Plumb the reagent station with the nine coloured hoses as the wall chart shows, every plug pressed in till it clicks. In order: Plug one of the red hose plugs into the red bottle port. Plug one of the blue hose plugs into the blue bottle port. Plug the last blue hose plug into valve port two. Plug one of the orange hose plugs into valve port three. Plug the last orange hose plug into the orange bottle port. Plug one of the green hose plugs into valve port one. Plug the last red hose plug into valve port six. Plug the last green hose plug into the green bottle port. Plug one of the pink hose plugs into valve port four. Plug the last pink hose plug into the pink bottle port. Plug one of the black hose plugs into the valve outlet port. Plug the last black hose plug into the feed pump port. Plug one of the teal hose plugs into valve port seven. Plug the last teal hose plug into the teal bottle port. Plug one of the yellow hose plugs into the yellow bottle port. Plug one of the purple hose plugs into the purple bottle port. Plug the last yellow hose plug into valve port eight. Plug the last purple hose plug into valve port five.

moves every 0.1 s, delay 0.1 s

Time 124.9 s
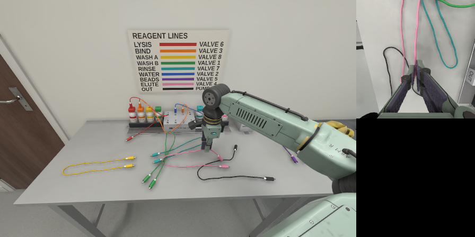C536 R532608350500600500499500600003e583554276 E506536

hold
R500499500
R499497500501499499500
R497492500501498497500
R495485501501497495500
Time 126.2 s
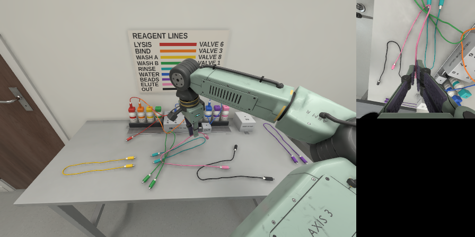C536 R516587353520597512454498589003e571539286 E506536

R464483504504462496500e492501514
R465487503503462498500
R466491501502462499500
R466493501502461499500
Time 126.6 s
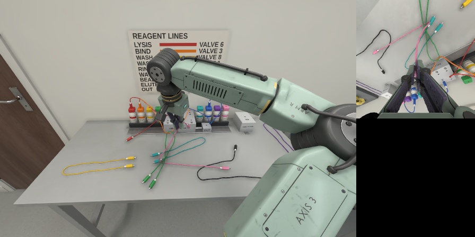C536 R501579355515595527414499551003e567539293 E506536

R467494500502461500500e498516514
R466495499502462500500e496515515
R465497497501462500500e494516517
R463500494501462499500e492518520
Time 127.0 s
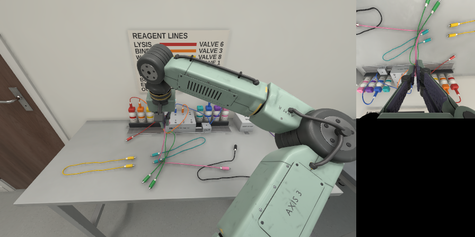C536 R487576355499594534400500498003e566545299 E506536

R463504491500462499500e489519522
R461507488499462499500e486519524
R460509487498461499500e483519525
R460510486498461499500e480518525
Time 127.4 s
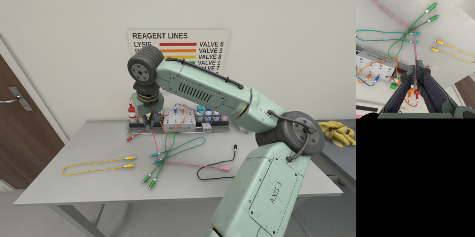C536 R471577352483594528416501446003e561553309 E506536

R462511485499463499500
R463513484499465498500
R466517483499469498500
R469520482499473497500
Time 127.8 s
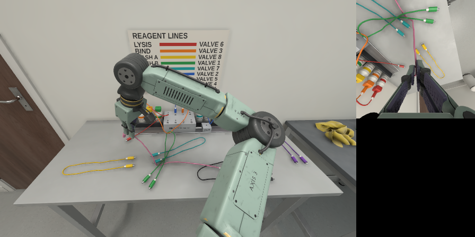C536 R455582346474595514456501410003e552560319 E506536

R472523481499476497500e476510516
R474524481500478497500e476509514
R475526480500479496500e477509513
R476527480500480496500
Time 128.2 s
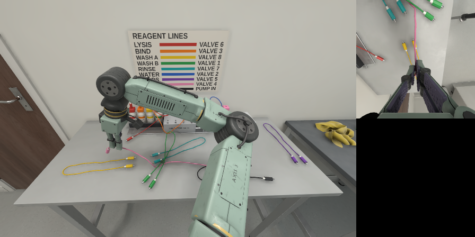C536 R443591339475597503490501400003e542565327 E506536

R481525483500484496500
R486525486500487496500
R494525490500491495500
R500525493501495495500
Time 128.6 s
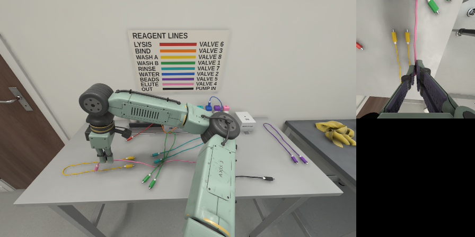C536 R434602332481598498515501401003e532569332 E506536

R505523496501497495500e498503501
R508522497501499495500e499502500
R509520498501500495500e500502500
R509518498501500495500e501503500
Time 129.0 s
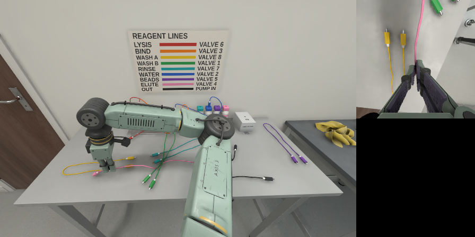C536 R436612330489599498521500402003e531571332 E506536

R510516499501500495500e503499499
R510516500501500495500e503500499
R508511500501500497500e502500499
R506508499501500498500e501502500
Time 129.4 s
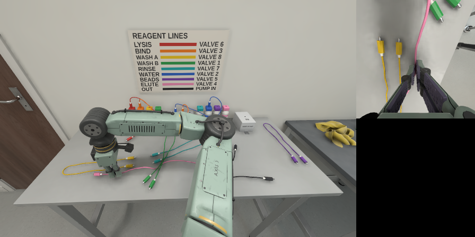C536 R440619329496600499521500402003e532571332 E506536

R503505500
R501503500500500499500
R501501500
hold
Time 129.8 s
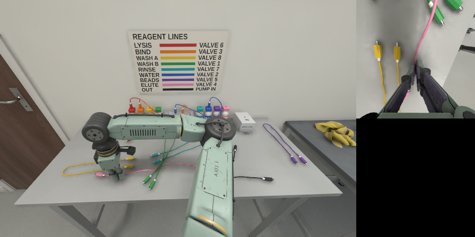C536 R441622329498600500521501402003e532573332 E506536

hold
hold
hold
R500500500500500500519
hold
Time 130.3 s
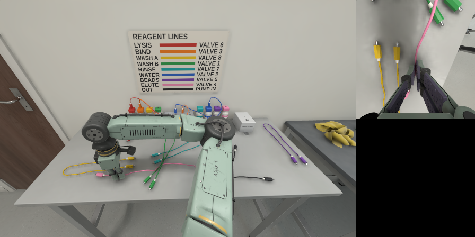C536 R441622329498600500521500402003e532573332 E506536

hold
hold
hold
hold
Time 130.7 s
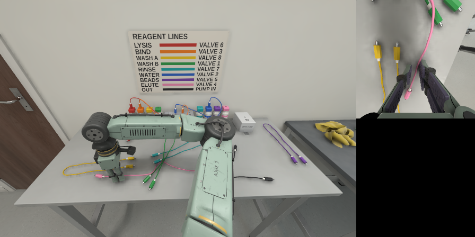C536 R441622329498600500521500402022e532573332 E506536

hold
R500499500
R500497500
R500491500500499500500
R501484500500498500523
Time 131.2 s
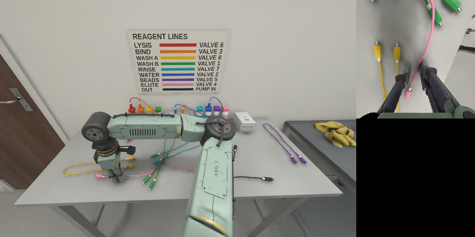C536 R441622329498600500521500402022e532572332 E506536

R506477499500493500500
R514472498499485501500e512491494
R527473496497476502500e528485486
R539478494496469502500e540488480
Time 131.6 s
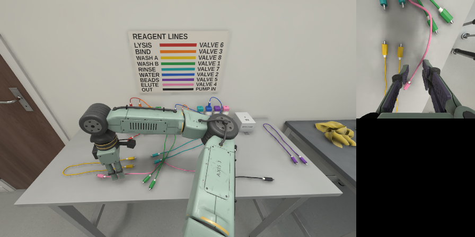C536 R444613328498600499531500405037e534569331 E506536

R548487493496465503500e547494474
R551496494497464503500e550499470
R548504495497467503500e547504469
R543508496497470503500e540506470
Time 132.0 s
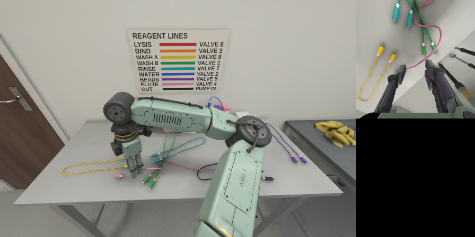C536 R462606326495600493571498430045e552566320 E506536

R533510497497477503500e530502474
R523509498498485502500e519502482
R512506499499492500500
R505503500
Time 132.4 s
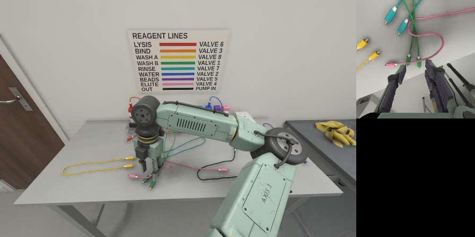C536 R476610324494599488590500457045e565567310 E506536

hold
hold
hold
hold
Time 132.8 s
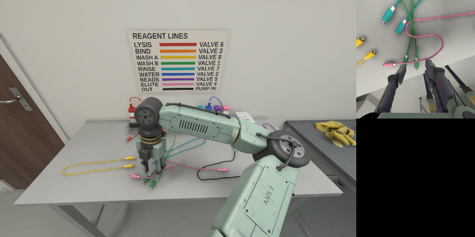C536 R477611324495599487591500459045e566568309 E506536

hold
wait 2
R500500500500500500474
R499501497
R498504492500499500500
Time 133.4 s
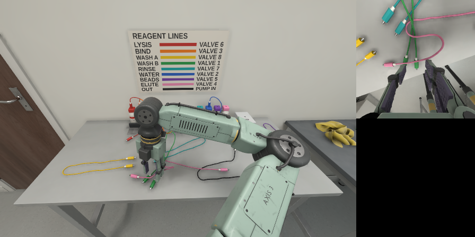C536 R477610324495599487591500459045e566568309 E506536

R496508484500497501500
R494512480500496501500
R495516484
R497519491500499500500
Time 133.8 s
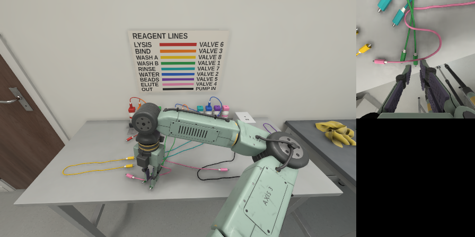C536 R476613318494599487593500462019e566570309 E506536

R499518497e500506500
R499515500
R501510502
R502505505
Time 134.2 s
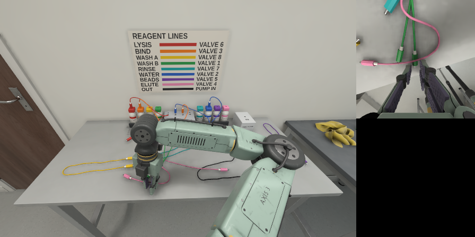C536 R475621316495599487593500463019e566573310 E506536

R504501510
R505500513
R505500515
R505500514
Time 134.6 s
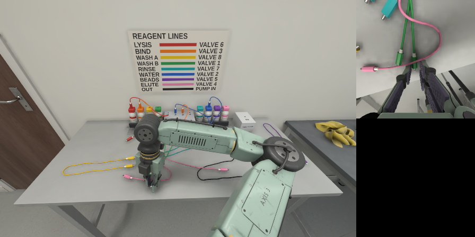C536 R476622320494599487593500463019e567575309 E506536

R504500510
R502500505
R501500503
hold
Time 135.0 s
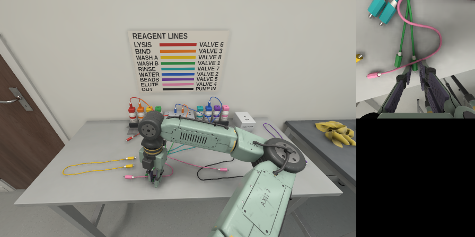C536 R478622324495599487593500463019e567575309 E506536

hold
hold
hold
hold
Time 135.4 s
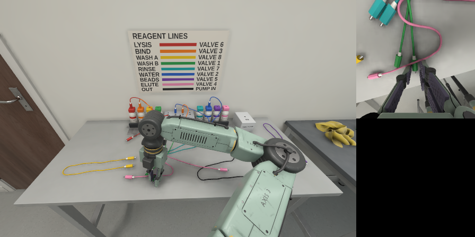C536 R478622324495599487593500463019e567575309 E506536

hold
R500498500
R500494500500500500526
R500488500e498490500
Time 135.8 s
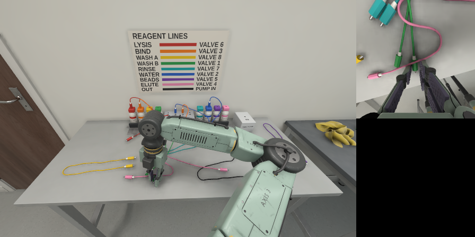C536 R478622324495599487593500463019e567575309 E506536

R500482500e500487499
R500479499
R500479500
R500485500
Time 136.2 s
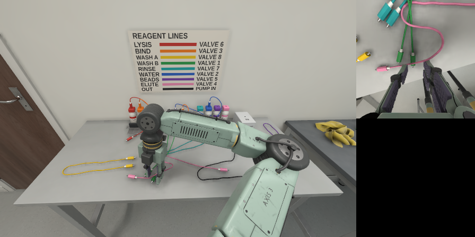C536 R478615324495599487593500463041e567571309 E506536

R500491500
hold
hold
hold
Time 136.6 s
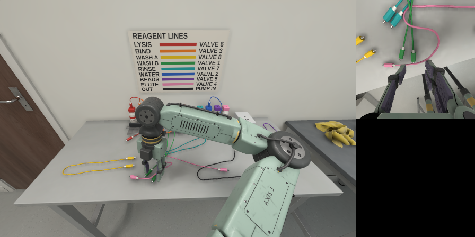C536 R478610324495599487593500463045e567569309 E506536

hold
R500501502500500500474
R500503505
R501508511
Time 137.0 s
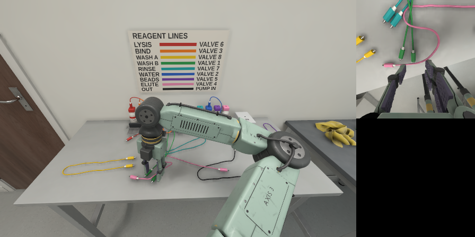C536 R478611324495599487593500463045e567569309 E506536

R501513516500501500500
R501517514e498506502
R501519509
R501518504
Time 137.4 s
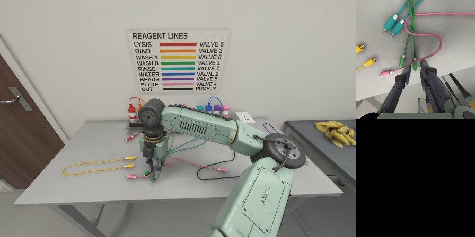C536 R478615329495599487593500462020e566572310 E506536

R500514501
R500509500
R501506500500500499500
R501505500500500499490
